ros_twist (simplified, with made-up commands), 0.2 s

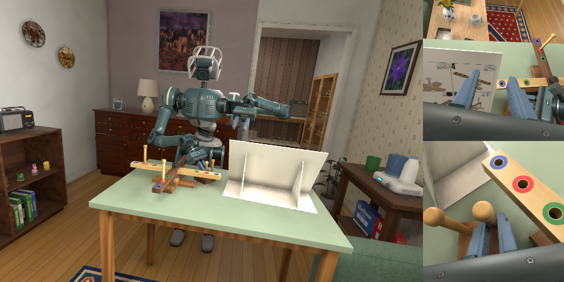R 475 132 840, 33 64 -69, 89 -46 -1, 13. L 466 274 1092, 74 -19 -64, -25 -97 0, 42. Base. Camera 1491 283 1264, -96 -13 -24, -16 98 9

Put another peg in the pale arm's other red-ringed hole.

right_twist: {linear: {x: 0.000, y: 0.000, z: 0.000}, angular: {x: 0.00, y: 0.00, z: 0.00}}
right_gripper: {position: 0.000}
left_twist: {linear: {x: 0.000, y: 0.000, z: 0.000}, angular: {x: 0.00, y: 0.00, z: 0.00}}
left_gripper: {position: 0.042}
cmd_vel: {linear: {x: 0.000, y: 0.000}, angular: {z: 0.00}}
